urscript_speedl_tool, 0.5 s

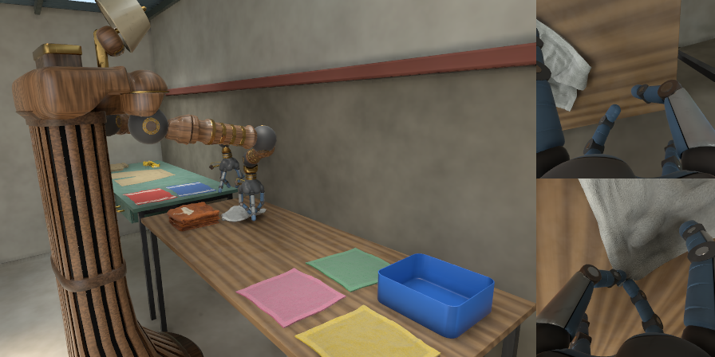R -104 581 1810, 0 100 -1, 100 0 9, 0, tips 0 -12 175, 115 0 177, 0 8 173, -129 0 171. L -239 515 2153, 11 99 8, -90 6 42, 34, tips 0 27 179, 146 0 158, 0 -26 179, -140 0 163. Base. Camera 649, -1 22 98, 100 4 0

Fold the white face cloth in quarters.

speedl(in_tool([-0.032, 0.030, 0.002, 0.01, 0.01, -0.02]), a=5) # right
rq_move(255) # right
set_thumb([0.000, 0.000, 0.000]) # right
set_index([0.000, 0.000, 0.000]) # right
set_middle([0.000, 0.000, 0.000]) # right
set_ring([0.000, 0.000, 0.000]) # right
speedl(in_tool([0.021, -0.037, 0.001, 0.01, 0.01, -0.07]), a=5) # left
rq_move(211) # left
set_thumb([0.000, 0.000, 0.000]) # left
set_index([0.000, 0.000, 0.000]) # left
set_middle([0.000, 0.000, 0.000]) # left
set_ring([0.000, 0.000, 0.000]) # left
set_base([0.000, 0.000, 0.000])
